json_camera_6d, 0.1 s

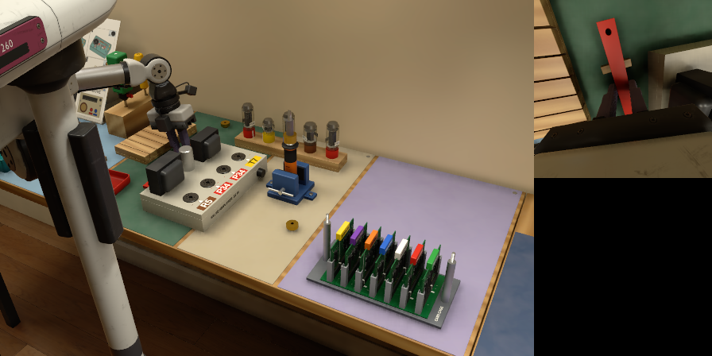R -217 -69 1434, 23 86 47, 87 3 -49, 22. Base. Camera 751, -4 -83 -55
{"arm": {"position": [-0.217, -0.069, 1.434], "rotation": [0.433, -0.517, 0.738, 0.872, 0.034, -0.488], "gripper": 0.022}, "base": [0.000, 0.000, 0.000]}

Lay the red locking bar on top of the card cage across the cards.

{"arm": {"position": [-0.216, -0.069, 1.434], "rotation": [0.436, -0.516, 0.737, 0.871, 0.035, -0.490], "gripper": 0.000}, "base": [0.000, 0.000, 0.000]}
